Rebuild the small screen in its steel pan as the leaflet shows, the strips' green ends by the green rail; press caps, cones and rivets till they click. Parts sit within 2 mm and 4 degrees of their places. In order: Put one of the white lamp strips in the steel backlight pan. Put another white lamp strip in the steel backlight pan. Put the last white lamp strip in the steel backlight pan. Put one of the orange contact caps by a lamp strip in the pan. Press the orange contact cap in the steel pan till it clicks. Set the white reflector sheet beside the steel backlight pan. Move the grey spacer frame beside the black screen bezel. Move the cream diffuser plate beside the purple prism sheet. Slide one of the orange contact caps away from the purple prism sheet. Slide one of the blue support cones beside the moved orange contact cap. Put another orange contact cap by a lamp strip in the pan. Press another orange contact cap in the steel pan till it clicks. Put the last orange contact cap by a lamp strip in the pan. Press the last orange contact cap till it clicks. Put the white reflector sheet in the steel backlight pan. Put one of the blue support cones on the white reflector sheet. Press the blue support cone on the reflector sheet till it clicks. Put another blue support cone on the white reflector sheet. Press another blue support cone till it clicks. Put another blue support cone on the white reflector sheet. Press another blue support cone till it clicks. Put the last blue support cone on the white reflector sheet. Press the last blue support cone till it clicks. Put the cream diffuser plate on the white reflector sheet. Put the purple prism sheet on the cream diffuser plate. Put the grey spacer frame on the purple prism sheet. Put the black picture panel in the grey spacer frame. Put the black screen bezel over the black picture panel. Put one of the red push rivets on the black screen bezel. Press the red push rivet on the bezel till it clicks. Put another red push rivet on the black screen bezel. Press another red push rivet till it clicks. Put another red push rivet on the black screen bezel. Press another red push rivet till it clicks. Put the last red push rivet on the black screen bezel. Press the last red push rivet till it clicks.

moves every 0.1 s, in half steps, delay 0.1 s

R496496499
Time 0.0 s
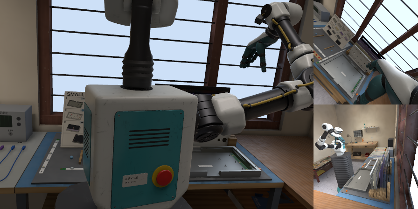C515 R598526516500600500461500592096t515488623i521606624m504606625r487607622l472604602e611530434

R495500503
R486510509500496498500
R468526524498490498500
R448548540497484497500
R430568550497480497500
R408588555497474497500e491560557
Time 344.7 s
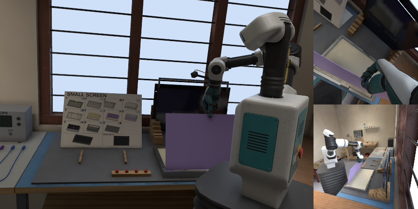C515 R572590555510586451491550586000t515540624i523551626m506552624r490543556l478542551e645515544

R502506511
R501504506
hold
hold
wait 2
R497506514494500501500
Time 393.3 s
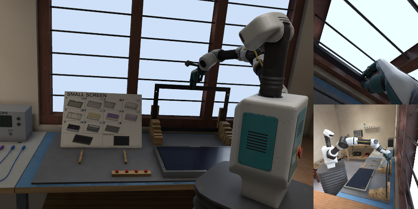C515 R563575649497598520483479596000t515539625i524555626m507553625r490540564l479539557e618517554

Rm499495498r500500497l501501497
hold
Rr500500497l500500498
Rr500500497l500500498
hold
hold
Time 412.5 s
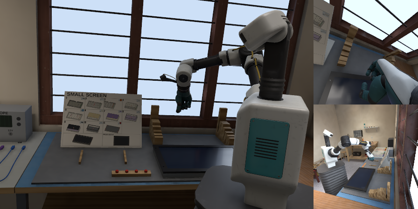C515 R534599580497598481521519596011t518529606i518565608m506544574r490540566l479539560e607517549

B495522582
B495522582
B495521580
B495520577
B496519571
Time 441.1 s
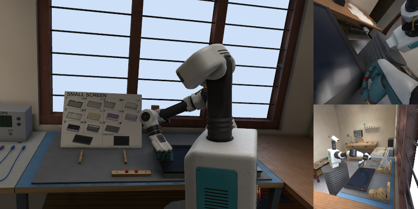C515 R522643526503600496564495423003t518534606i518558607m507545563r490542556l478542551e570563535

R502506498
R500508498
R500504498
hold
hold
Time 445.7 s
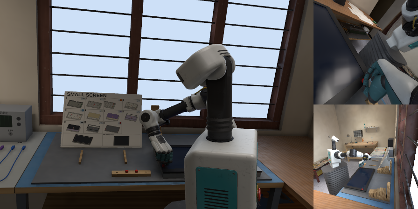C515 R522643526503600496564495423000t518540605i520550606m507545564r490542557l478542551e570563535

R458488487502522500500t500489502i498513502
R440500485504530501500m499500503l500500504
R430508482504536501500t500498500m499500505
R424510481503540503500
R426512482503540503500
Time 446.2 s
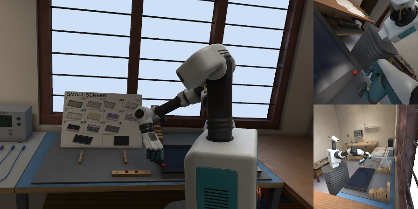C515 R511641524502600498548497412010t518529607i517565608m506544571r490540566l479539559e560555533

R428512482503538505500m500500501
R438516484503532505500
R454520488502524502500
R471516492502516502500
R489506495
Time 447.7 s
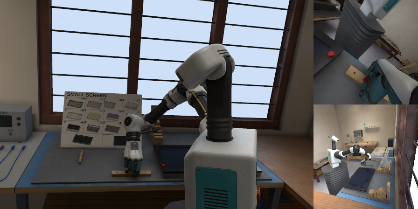C515 R493652519500600500517500402010t518529606i517566608m506544574r490540566l479539560e544554530

hold
Rt500505500
hold
hold
hold
Rt500498499i500498499
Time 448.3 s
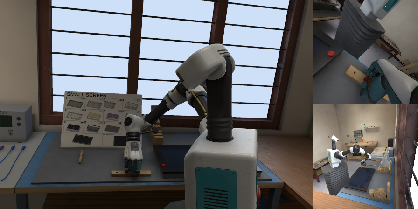C515 R492652519500600500517500402007t518533606i517566608m506544574r490540566l479539560e543554530

Rt500500499i501496499m500500498r500501498l500500498
Rm500500497r500500497
Ri500496499m500500497r500500497l501500497
Rt500502500i500496499m500500497r500500497
Rm500500497r500501498l500501498
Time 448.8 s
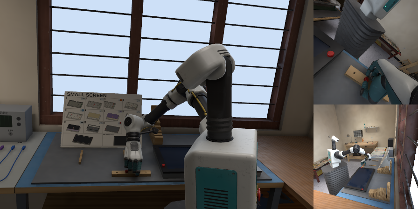C515 R492652519500600500517500402006t518533605i518565608m506544571r490540563l479539557e543554530

hold
R500496498r500501499
hold
Ri501496498
Rt500502499i500497499l501500499
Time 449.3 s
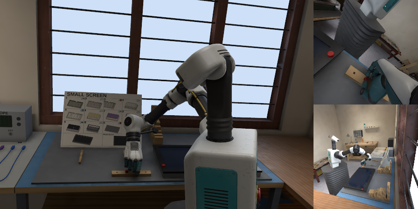C515 R492652519500600500517500402005t517534606i518563607m506544568r490541561l478540555e543554530

Rt500503499i500497499m500500499r500500499
Rt501503499m500501498r500501498l500500498
Rt500502500i500498500m500500497r500501497
Rm500501498l500501498
hold
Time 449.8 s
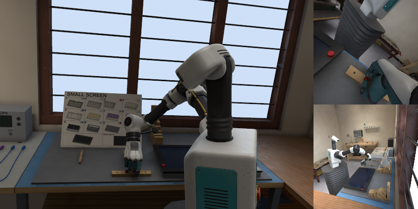C515 R492652519500600500517500402002t518535605i518560607m506544566r490542559l478540554e543554530

Ri500498499
Rt500503499
hold
hold
hold
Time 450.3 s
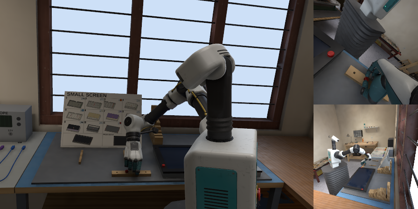C515 R492652519500600500517500402003t517535606i518560607m506545565r490542558l478541552e543554530

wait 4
R503484497
R502472498
R507462514500506500500
R513462532498514500500t501502499
R525470561498526500500
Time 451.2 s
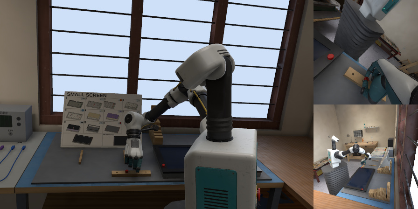C515 R493648520500600500516500401002t517535606i518560607m506545565r490542558l478541552e546553530

R533478583498534500500
R536486594498538500500
R536486596498538502500t500503499i500497499
R536488594500538500500t500504498i501496499m500500499
R536488594500540500500t500505498i501495498m500500498r499501499l500500499
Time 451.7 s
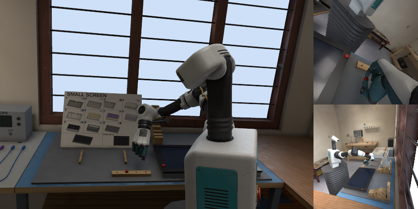C515 R500643540499600497489497401002t518535606i518560607m506545565r490542558l478541552e562562535

R538490595498540500500i501495498
R538490595498540500500t501506497i501494497r500501499
R537490592498538500500t501507497r500500499
R534492585500534500500
R528502568500526500500i501494497l500501499
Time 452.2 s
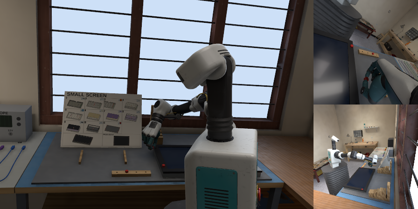C515 R509641565498600496455495411001t518536606i518559607m506545563r490543557l478541551e568570536

R519508545502518498500
R510506521502510498500
Rt501504498i501496498
Rt500502499i500498499
Rm500500501r500500501l501499501
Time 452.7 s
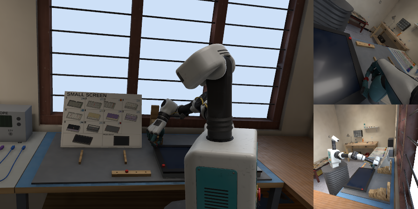C515 R513643576497600496443495418001t518536606i518560607m506545563r490543556l478542551e565573537

hold
Rl501499502
hold
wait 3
R504494493
hold
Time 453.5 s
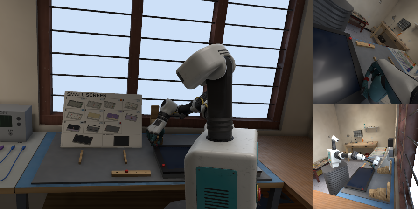C515 R513643576498600496443496418002t518535606i518560607m506545564r490543557l479541552e566573537

hold
hold
hold
R501498494
R501500494
R501504494
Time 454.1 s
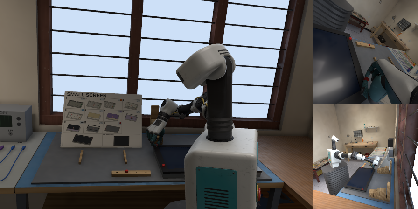C515 R513643576497600496443496418002t518535606i518560607m506545564r490543557l479541552e566573537

R503506497
R503506497
hold
hold
hold
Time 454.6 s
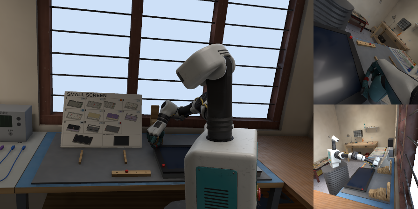C515 R513645576498600496443496418002t518535606i518560607m506545564r490543557l479541552e565573537

hold
hold
R501500496t501505498i501495498m500500501r500499501
R501506496
Rt500502499i500498499r500500499
R501498496t500499500i500502500m500500499r500501499
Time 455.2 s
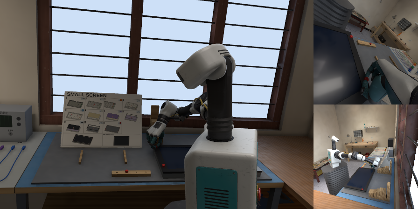C515 R513646576498600496443496418002t518535606i518559607m506545565r490542558l479541553e565573537

Rt500498500i500503500
hold
hold
hold
R503484495i500499500
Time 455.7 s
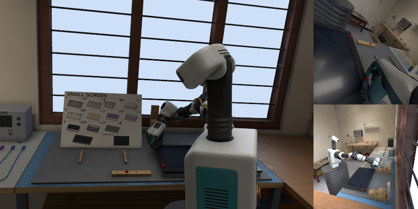C515 R513646576497600496443496418005t518533606i518562607m506545564r490543557l479541553e565574537

R501474494t500505500i500496501m500499510r500497509l500498507
R501476496
Ri500496501
Ri501495500
Ri501495500m500500501
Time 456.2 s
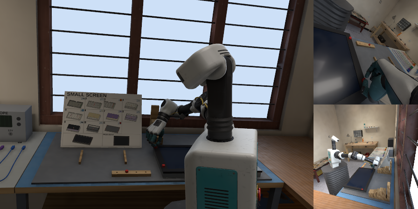C515 R513643576497600496443496418000t518538606i518558608m506543573r490540566l478539559e565573537

Ri501495500
Rt500502501i500496500
Rt500503500
Rt500504500
R501502494t500501499i500497498
R501510494t500502498i501496497m500500497r500500497l501500498
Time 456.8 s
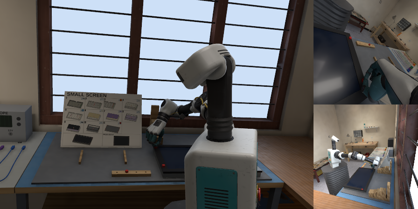C515 R513643576498600496443496418000t518540607i519552609m506543574r490540566l478539560e565573537

R503514495i501496498l501500497
R503516497500500500500t501509495i502491495m500500497r500500497
R503516497t503515491i503486491m500500497r500500497l500500498
R503518497t503519488i504483488m500500497r500500497l500500498
Rt503519489i504483489m500500497r500500497l501501498
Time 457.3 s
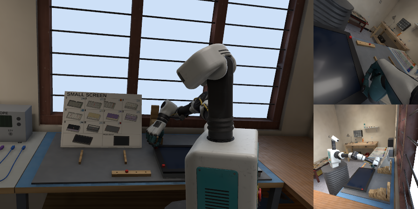C515 R513645576497600496443495418000t517540605i520550606m506543570r490540563l479539557e564573537

Rm500500497r500500497l501501498
Rm500500497l501501498
Rm500500497r500501498l500500498
Rm500500497r500501498l500500498
R503510497m500501498l500501498
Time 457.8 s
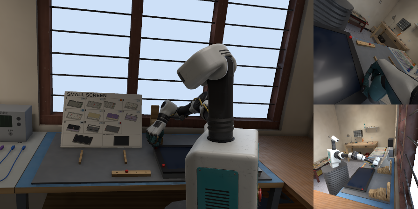C515 R513645576497600496443495418000t517540604i520550606m506544566r490540559l479540553e564573537

R503500497r499501499
R503488495t503516491i503486491m500501500l500501500
R503476495t502506497i501497496m500500502r500500502l501499502
R498468483t501494501i499510500m500499507r500499506l500499504
R485472464t500488501i498515501m500499509l500499507
